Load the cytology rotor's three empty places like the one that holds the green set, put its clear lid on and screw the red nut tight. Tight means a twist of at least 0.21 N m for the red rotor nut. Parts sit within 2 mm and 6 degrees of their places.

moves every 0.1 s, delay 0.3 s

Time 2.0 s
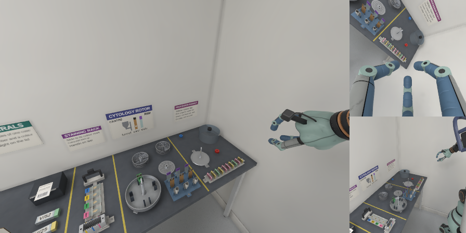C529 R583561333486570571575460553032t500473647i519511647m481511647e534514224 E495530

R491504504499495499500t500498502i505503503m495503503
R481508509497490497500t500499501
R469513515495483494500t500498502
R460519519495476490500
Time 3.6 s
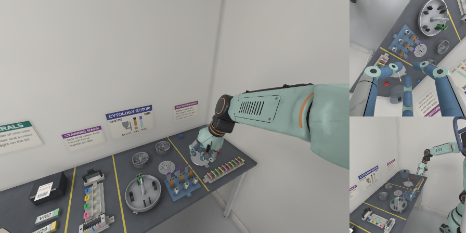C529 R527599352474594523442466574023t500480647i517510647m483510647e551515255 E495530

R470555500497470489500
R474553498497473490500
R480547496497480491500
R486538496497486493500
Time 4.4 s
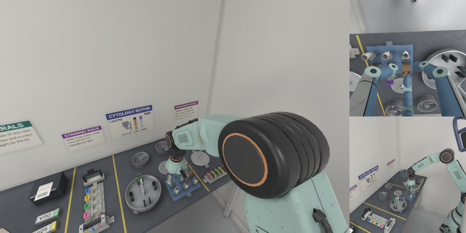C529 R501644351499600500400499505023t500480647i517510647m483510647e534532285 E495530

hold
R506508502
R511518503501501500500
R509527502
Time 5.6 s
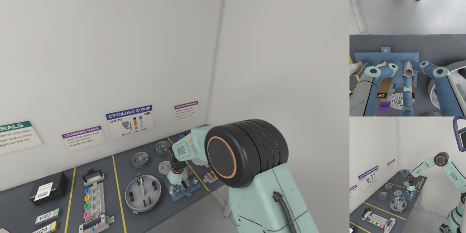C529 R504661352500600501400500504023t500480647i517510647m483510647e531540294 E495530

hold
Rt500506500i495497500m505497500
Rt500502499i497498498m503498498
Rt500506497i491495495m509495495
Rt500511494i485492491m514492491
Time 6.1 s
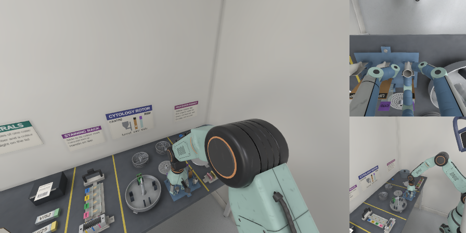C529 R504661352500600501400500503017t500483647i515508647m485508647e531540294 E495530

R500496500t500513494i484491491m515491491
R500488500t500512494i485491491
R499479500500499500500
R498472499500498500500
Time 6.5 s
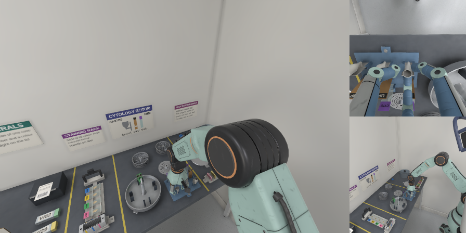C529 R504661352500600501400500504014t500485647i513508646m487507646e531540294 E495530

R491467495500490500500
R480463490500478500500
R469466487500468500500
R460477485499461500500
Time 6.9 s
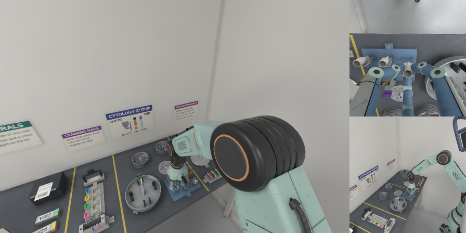C529 R503651352500600501400500500014t500485646i513508646m487507646e532536290 E495530

R454487486499457500500
R452493490500457500500
R451497494500457500500
R451500498500457500500
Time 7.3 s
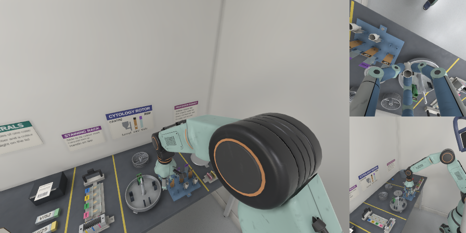C529 R491639346500600501409500458014t500485646i513508646m487507646e530531283 E495530

R451502503500459500500
R452503507500463501500
R459507508500472501500
R469512508500483501500
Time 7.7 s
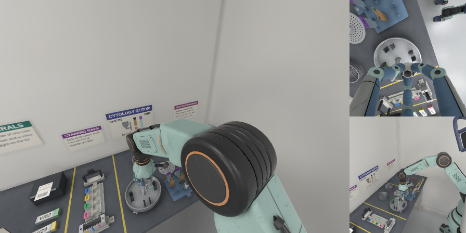C529 R469637343500600501454501411014t500485646i513508646m487507646e520536284 E495530

R481515506500493501500
R492516503
R499513501501500500500i486490491m515493492
R501506500
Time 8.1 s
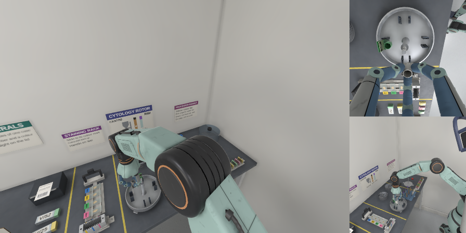C529 R451641346500600500496500400014t500485646i513508646m487507646e509547288 E495530

hold
hold
R499502500500502500500
R497504500500504500500
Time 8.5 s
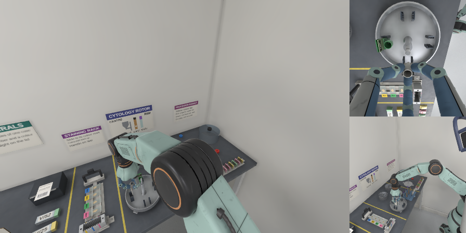C529 R450645347500600501497501400014t500485646i513508646m487508646e506550290 E495530

R497504500
R499503500
R501504500m513491492
R501506500
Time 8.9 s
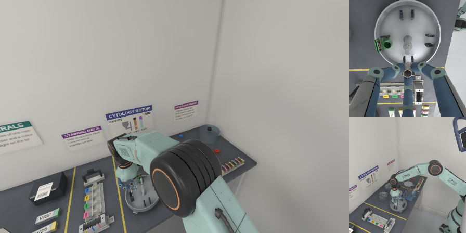C529 R449647347500600501493501400014t500485646i514507646m487508646e506550290 E495530

R500506500
R500506500
hold
R500501500
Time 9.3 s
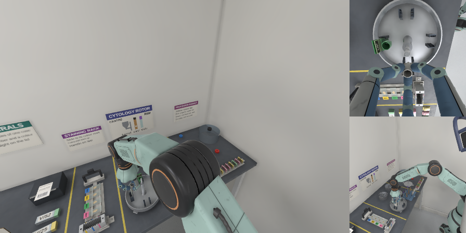C529 R449649347500600501493501400014t500485646i514507646m487508646e505551290 E495530

hold
hold
R500505500
R500510499
R500511499
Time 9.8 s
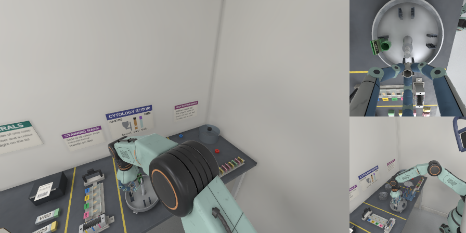C529 R449650347500600501493501400014t500485646i514507646m487508646e505552290 E495530

R500510499
R500510499
R500509500
R500506500
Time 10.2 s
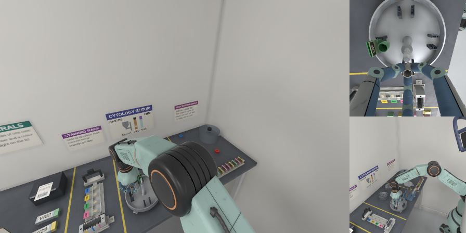C529 R449653347500600501493501400014t500485646i514507646m487508646e505553291 E495530

R500504500
hold
Rt500512494i485492492
hold
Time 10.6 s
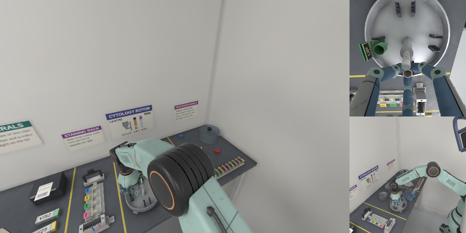C529 R449657347500600501493501400014t500485646i514507646m487507646e504554292 E495530

hold
Rt500506497i492495496m507496496
Rt500499500i500499500m501500500
Rt500498500i502501500m498501500
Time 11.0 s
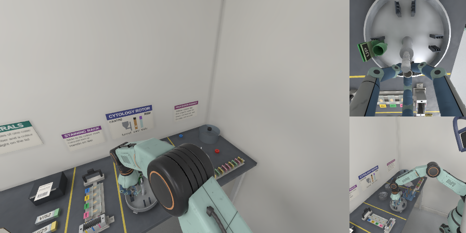C529 R449657347500600501493501400014t500485646i513508646m487507646e504555292 E495530

Rt500496500i503502500m497502500
hold
hold
Rm499501500
Ri501500500
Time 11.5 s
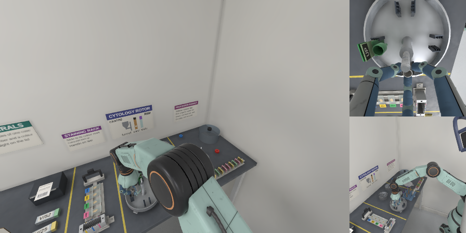C529 R449657347500600501493501400019t500482647i516509647m485509646e504555292 E495530

Rm499500500
hold
R500493500m499500500
R500482500
R504469502500504500500
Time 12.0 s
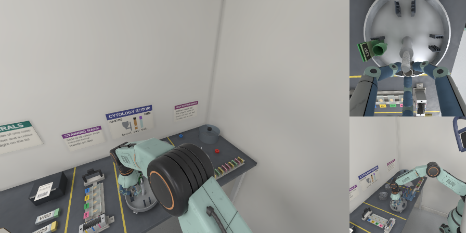C529 R449657347500600501493501400023t500480647i517510647m483510646e504555292 E495530

R512458506499511500500
R524458513499523500500
R536470521500536500500
R545482526500544500500
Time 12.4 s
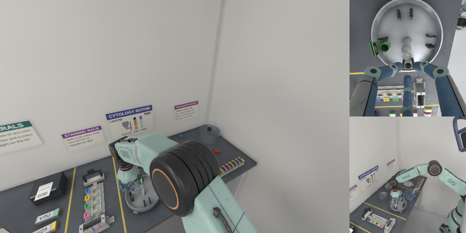C529 R449650347500600501491501400024t500480647i518510647m483510646e506551290 E495530

R549491528500548500500
R550499528500549500500
R549506527500549500500
R545516525500545500500
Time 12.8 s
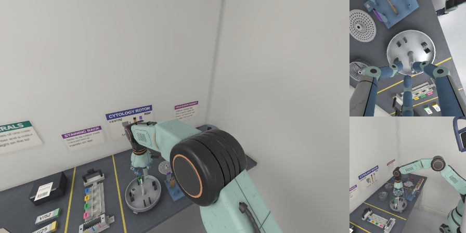C529 R466635357499600501438500422024t500480647i518510647m482510646e515544291 E495530

R540527522500540500500
R529533516500530500500
R514533508500516500500
R504529502501506499500
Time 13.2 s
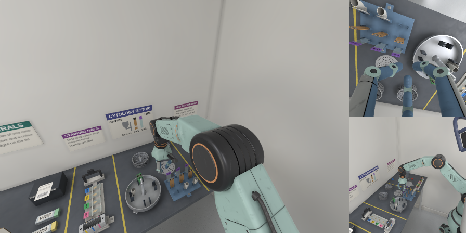C529 R487640368499600501402499481024t500480647i518510647m482510646e524544296 E495530

R501523501
R500514500
R500506500
hold
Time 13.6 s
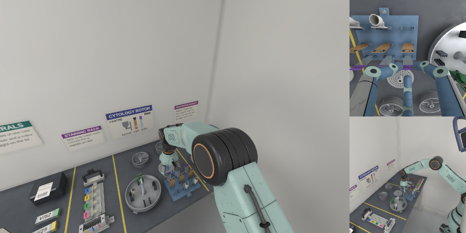C529 R493654371500600501400500503024t500480647i518510647m482510646e526550301 E495530

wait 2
Rt500505500i495498500m504498500
hold
Rt500505500i495497500m504498500
Rt500505500i495497500m504498500
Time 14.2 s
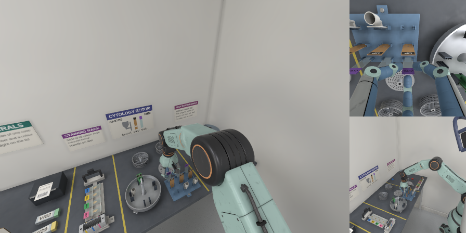C529 R493656372500600501400500503024t500480647i518510647m482510646e525551302 E495530

Rt500505500i495497500m504498500
Rt500505500i495497500m504498500
Rt500505500i495497500m504497500
Rt500505500i495497499m504497500
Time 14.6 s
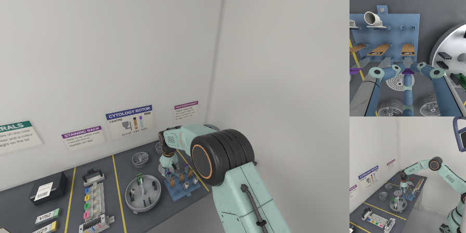C529 R493656372500600501400500503014t500485647i513507647m486508647e525551302 E495530

Rt500505500i495497499m505497500
Rt500502498i496497497m504498497
Rt500505496i492495495m507496495
hold
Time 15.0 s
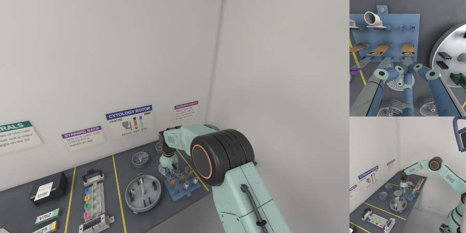C529 R493656372500600501400500503002t500492647i507504647m490505647e525551302 E495530

R500495500t500506497i491495495m508496496
R500487500
R499477500500499500500
R498469500500497500500
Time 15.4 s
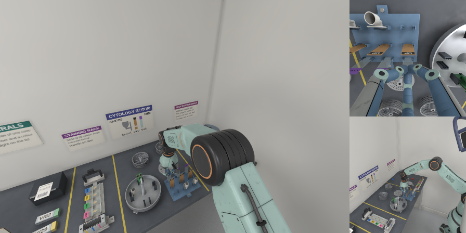C529 R493656371500600501400500503000t500492646i506503647m492505646e525551302 E495530

R491463499499488500500
R479458497499475500500
R466461494500464500500
R457472490500458500500
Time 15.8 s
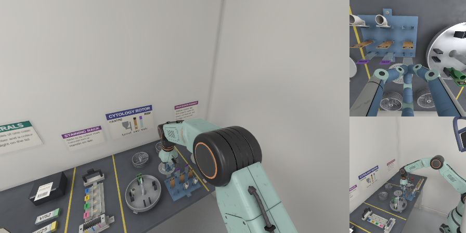C529 R492645371500600501400500499000t500492646i506503647m492505646e526548299 E495530

R452483485500455500500
R451492480500455500500
R452497475500454500500
R455501470500454500500
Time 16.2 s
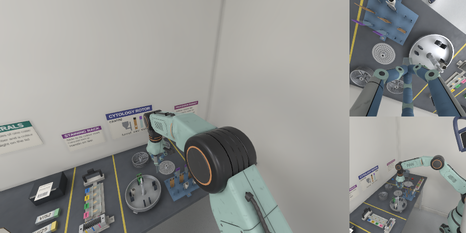C529 R477630368499600501416500446000t500492646i506503647m492505646e522546296 E495530

R459504466500458500500
R463507464500467500500
R472511470500478500500
R485517481500490501500
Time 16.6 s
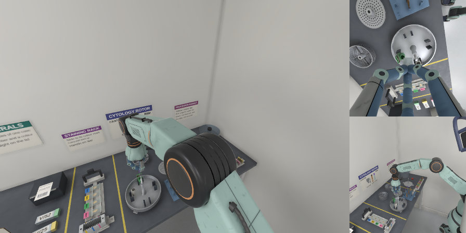C529 R456629356500600501470501405000t500492646i506503647m492505646e512547292 E495530

R494520492499497501500
R498519498
R499515500500500500500
hold
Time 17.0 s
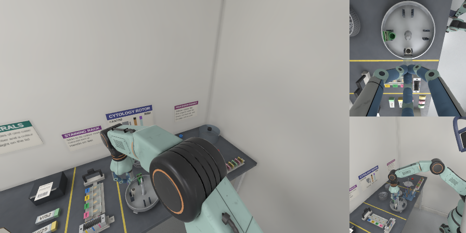C529 R446635345499600501497501400000t500492646i506503647m492505646e507547287 E495530

hold
hold
R501504500
R501508500
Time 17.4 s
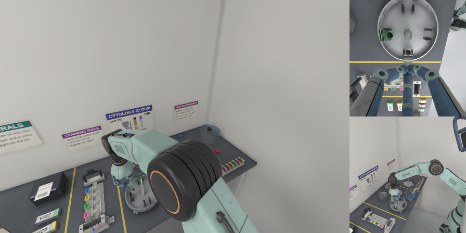C529 R446640345500600501497501400000t500492646i506503647m492505646e505549288 E495530

R501508500
R500507500
R500506500
R500505500
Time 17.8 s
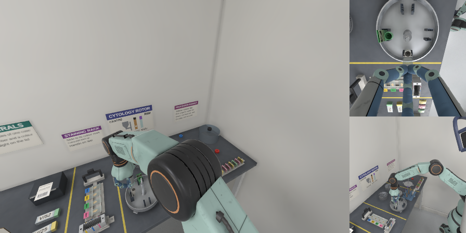C529 R446642345499600501497501400000t500492646i506503647m492505646e505549288 E495530

hold
hold
hold
R500505500
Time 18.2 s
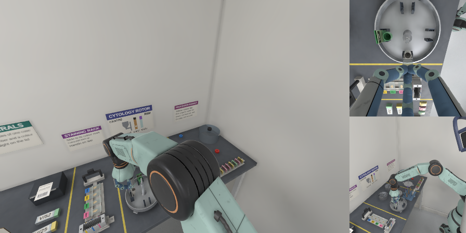C529 R446644345499600501497501400000t500492646i506503647m492505646e505550289 E495530

R500510500
R500512500
R500511500
R500510500
R500508500
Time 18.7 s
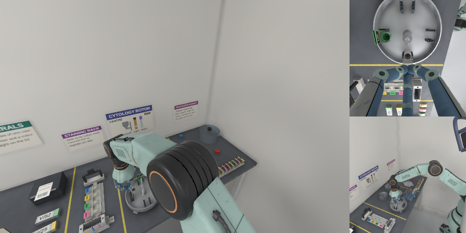C529 R446646345499600501497501400000t500492646i506503647m492505646e504551289 E495530

R500506500
R500504500
R500502500
hold
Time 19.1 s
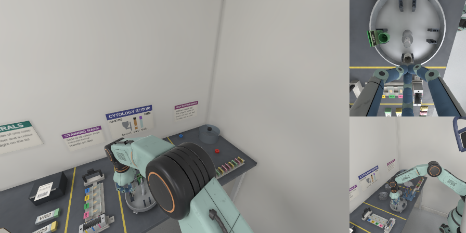C529 R446651345499600501497501400000t500492646i506503647m492505646e504553290 E495530

hold
Rm507496496
Rt500502498i497498497m503498497
Rt500494500i505503499m496502499
Rt500488500i511507500m492505500
Rm491506501
Ri508505501
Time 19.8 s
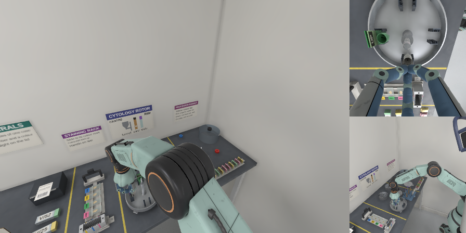C529 R446652345499600501497501400000t500492646i506503647m492505646e503553290 E495530

Rm497502500
hold
hold
hold
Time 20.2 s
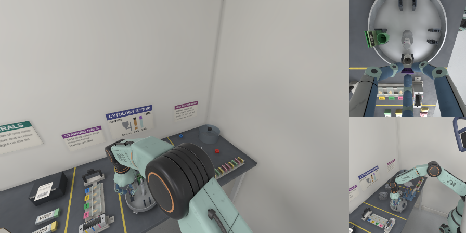C529 R446652345499600501497501400022t500481646i516509647m483510647e503553290 E495530

R500498500
R500488500
R502477501500502500500
R513468504500509500500
R526466509500518500500
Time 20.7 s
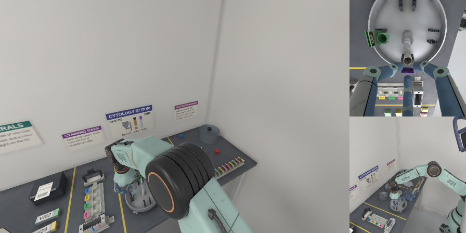C529 R446651345499600501497501400024t500480646i518510647m482510646e504553290 E495530

R539476513500531500500
R549488516499542500500
R553496518499547500500
R554500518500548500500
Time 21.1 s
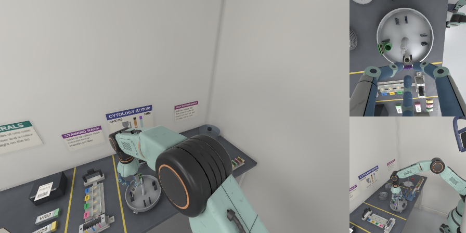C529 R454638348499600501477501403024t500480646i518510647m482510646e509546288 E495530

R553504517500548499500
R552508517500547499500
R548518516500544500500
R541527513500537500500
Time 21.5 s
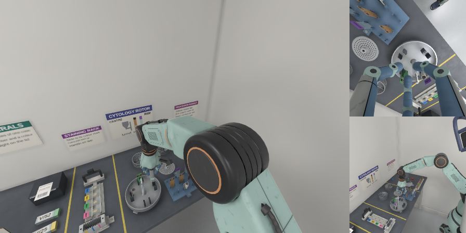C529 R477636355499600501419500441024t500480646i518510647m482510646e521539289 E495530

R527532509500524499500
R512530504500511499500
R504526501
R501518500
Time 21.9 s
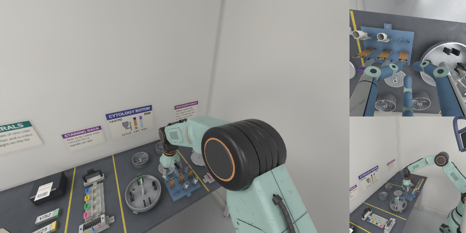C529 R495644361499600501400499493024t500480646i518510647m482510646e529539292 E495530

R500510500
hold
hold
hold
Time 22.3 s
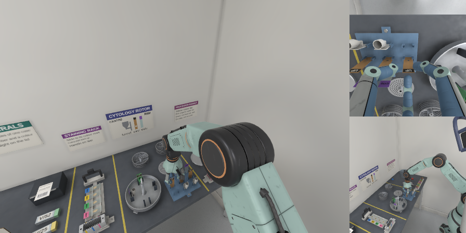C529 R498655362500600501400500503024t500480646i518510647m482510646e529544297 E495530

Rt500504501i495497500m503498501
hold
Rt500505500m504498500
Rt500506500i495497500m505497500
Rt500506500i495497500m505497500
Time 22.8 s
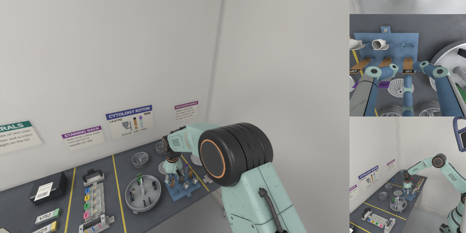C529 R498656362500600501400500503023t500481647i517510647m483510646e529544297 E495530

Rt500506500i495497500m505497500
Rt500506500i495497500m505497500
Rt500506500i495497500m505497500
R500495500t500502499i498499499m502499499
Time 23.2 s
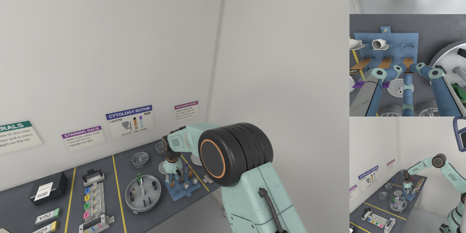C529 R498656362500600501400500503008t500489647i510506647m489507647e529544297 E495530

R500486500t500504497i494497496m506497496
R499475499500499500500t500506496i492496494m508495494
R498466498500496500500
R492459493500486500500i492496496m508495496
